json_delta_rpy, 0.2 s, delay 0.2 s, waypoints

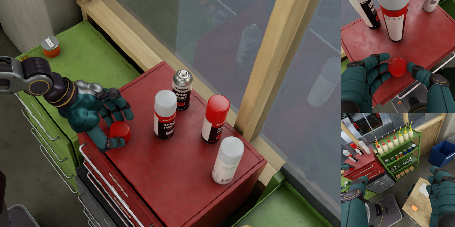R 626 -94 370, 23 76 -60, 87 -44 -23, 202, tips 0 -119 232, 37 116 235, 0 116 235, -37 116 235. L 104 625 51, 30 44 -85, 82 -57 0, 59, tips 0 44 231, 37 -39 234, 0 -44 235, -37 -39 234. Camera 684 290 1225, -38 36 -85, 64 77 4

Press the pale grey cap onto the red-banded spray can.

{"right": {"position": {"x": -0.2, "y": -0.5, "z": 0.0}}, "left": {"position": {"x": -2.4, "y": -2.9, "z": 26.3}, "rotation": {"roll": 0.1, "pitch": 0.0, "yaw": 0.2}, "grip": 0.21, "thumb": {"thumb_x": 0.0, "thumb_y": -5.6, "thumb_z": -0.4}, "index": {"index_x": 0.0, "index_y": 3.2, "index_z": 0.4}, "middle": {"middle_x": 0.0, "middle_y": 7.7, "middle_z": -0.9}, "ring": {"ring_x": 0.0, "ring_y": 2.2, "ring_z": 0.4}}}
